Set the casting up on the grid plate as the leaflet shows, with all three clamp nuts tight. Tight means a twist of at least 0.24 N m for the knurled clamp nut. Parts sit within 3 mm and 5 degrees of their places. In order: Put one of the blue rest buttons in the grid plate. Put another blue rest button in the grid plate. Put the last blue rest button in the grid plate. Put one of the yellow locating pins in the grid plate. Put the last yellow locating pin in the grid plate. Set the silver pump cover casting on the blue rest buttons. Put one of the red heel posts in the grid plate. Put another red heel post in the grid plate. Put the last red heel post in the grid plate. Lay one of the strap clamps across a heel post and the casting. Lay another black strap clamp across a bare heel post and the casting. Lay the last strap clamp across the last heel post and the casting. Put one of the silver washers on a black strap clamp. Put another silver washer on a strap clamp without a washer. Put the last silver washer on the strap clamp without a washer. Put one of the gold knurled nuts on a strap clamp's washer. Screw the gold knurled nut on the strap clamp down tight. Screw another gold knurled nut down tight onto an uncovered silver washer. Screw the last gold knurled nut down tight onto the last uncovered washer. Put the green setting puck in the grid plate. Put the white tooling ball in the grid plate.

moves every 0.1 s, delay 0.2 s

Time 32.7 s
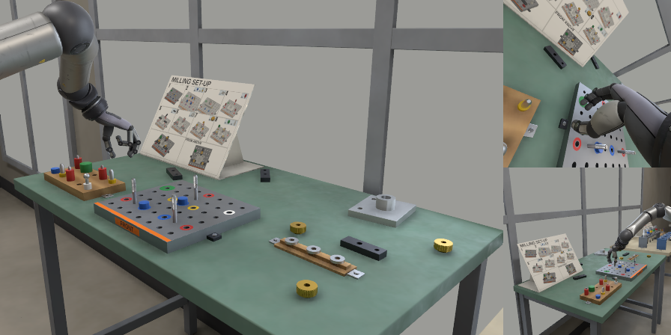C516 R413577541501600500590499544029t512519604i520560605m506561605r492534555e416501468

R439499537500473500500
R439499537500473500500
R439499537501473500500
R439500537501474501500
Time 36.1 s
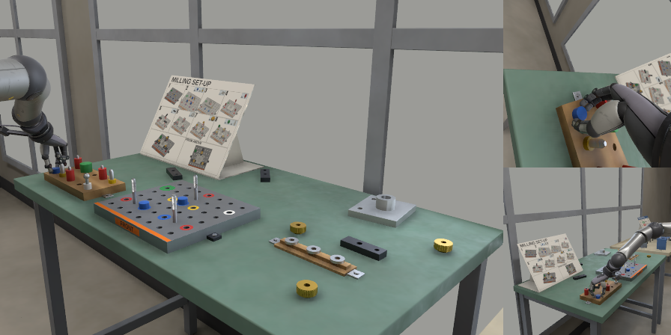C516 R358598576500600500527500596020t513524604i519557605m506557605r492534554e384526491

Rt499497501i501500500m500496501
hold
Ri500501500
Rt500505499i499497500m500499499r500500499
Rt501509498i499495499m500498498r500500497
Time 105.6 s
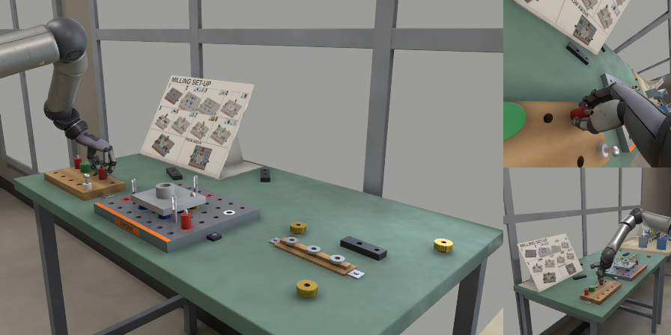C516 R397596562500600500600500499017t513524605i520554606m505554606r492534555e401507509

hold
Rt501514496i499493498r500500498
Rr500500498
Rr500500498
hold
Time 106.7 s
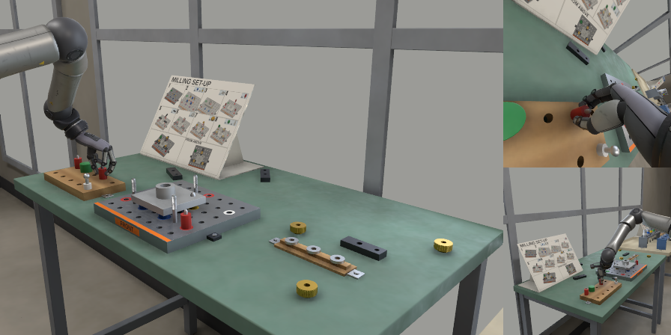C516 R397595562500600500600500499015t513526604i520553605m505554606r492534549e401506508

R525462487
R542466480r500501499
R556476473
R564484469
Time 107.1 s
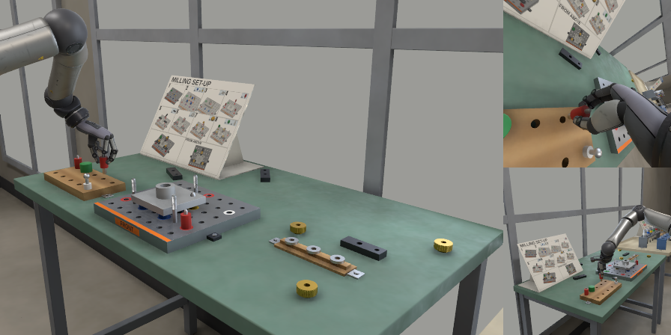C516 R401585560500600500600500499015t513526604i520553605m505554606r492535548e405500499

R567491467
R567495467500500500500
R568498467
R568499467e513514455
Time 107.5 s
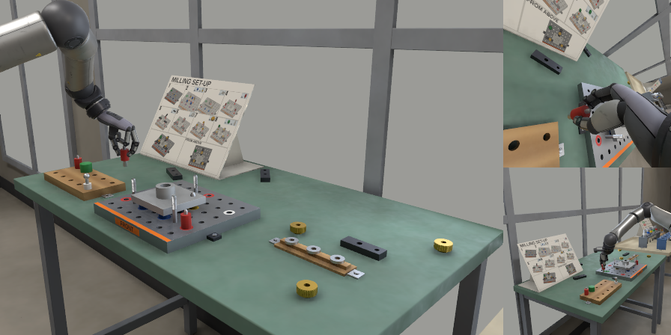C516 R421580551500600500600500499015t513526604i520553605m505554606r492536547e411500483

R568499467e511516458
R568500467
R568501467
R568503467
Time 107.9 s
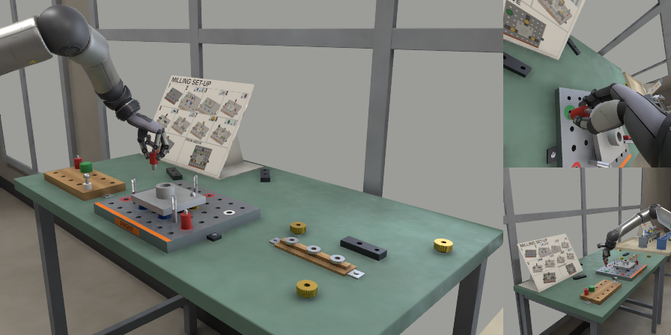C516 R442579540499600500600501499015t513526604i520553605m505554606r492536547e415504470

R566509468
R562516470
R546523477
R530525485
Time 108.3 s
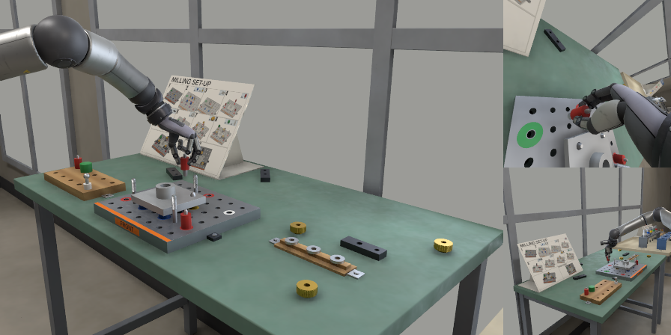C516 R464581530499600500600501499015t513526604i520553605m505554606r492536547e416509464

R514519493
hold
hold
hold
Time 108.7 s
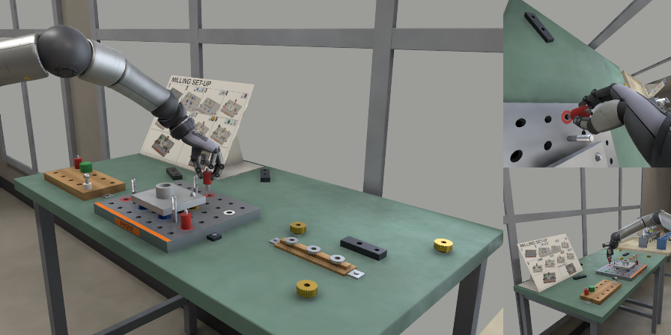C516 R474589525499600500600501499015t513526604i520553605m505554606r492536547e417512465

R499499500500499500500
hold
hold
R498499500500500500500
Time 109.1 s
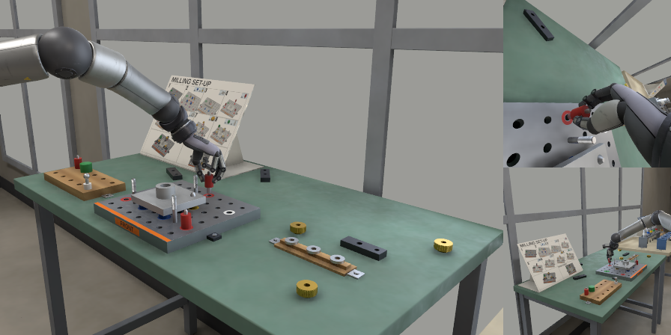C516 R474589525500600500600500500015t513526604i520553605m505554606r492536547e417512465

hold
R498501499
R498503499
R498505499
R499506500
R499506500
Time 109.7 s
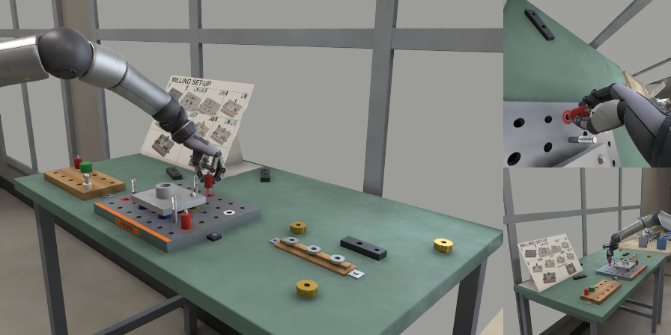C516 R474590525500600500600500500015t513526604i520553605m505554606r492536547e417512465

R498506501
R498506501
R498506500
R498506500
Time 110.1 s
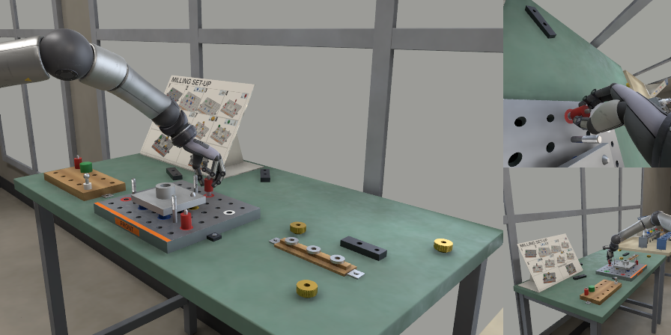C516 R474592525500600500600500500015t513526604i520553605m505554606r492536547e417513466

R498506500
R499506500
hold
hold
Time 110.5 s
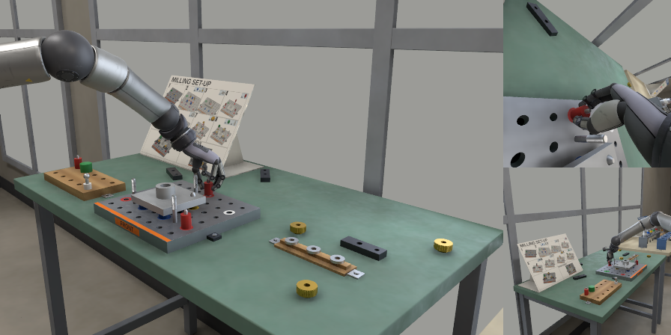C516 R473595525500600500600500500015t513526604i520554605m505554606r492536547e417513467

hold
Rt501511497i499495499m500494498
Rt500504499i500498499m500498499
Rt500499500i500501500m500501500
Rt500498500i500502500m500502500
Rt500497500i500503500m500503500
Rt500496500i500504500m500504500
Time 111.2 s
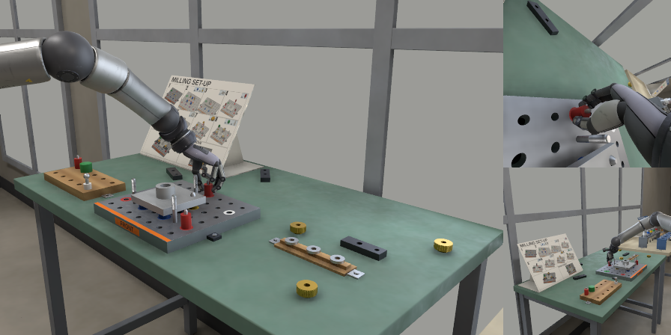C516 R474595525500600500600500500018t513524605i521554605m505555606r492536547e417514468

hold
Ri500501500r500499503
Rr500499504
Ri499500500r500500505
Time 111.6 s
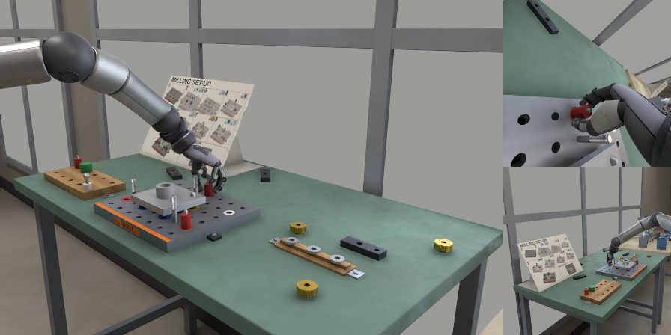C516 R474596525500600500600500500025t513521605i521558605m505559606r492536547e417514468

Rr500499505
Rr500499504
Rr500499503
hold
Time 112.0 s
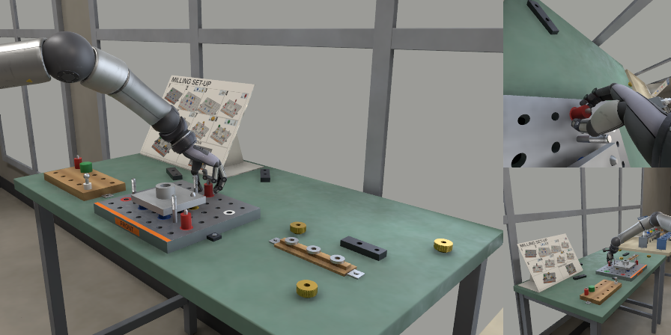C516 R474596525500600500600500500026t513520605i520558605m505559606r492534553e417514468

Rr500500501
R498498500
R499487500
R498473500
R497454501
R492441504500498500500e496485479
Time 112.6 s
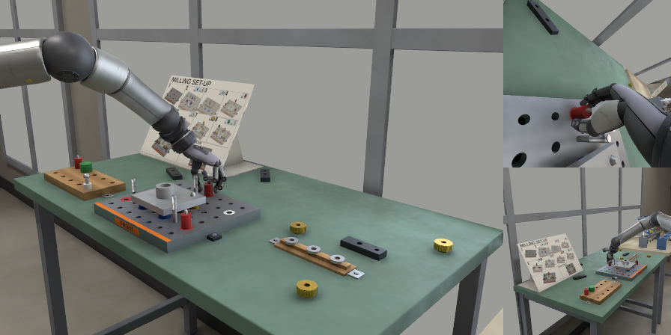C516 R474594525500600500600500500026t513520605i520558605m505559606r492534555e417513467

R480440511500495500500e496486481
R466447520500490500500t500499500i500501500m500501500
R452463528500486500500
R443478534500484500500
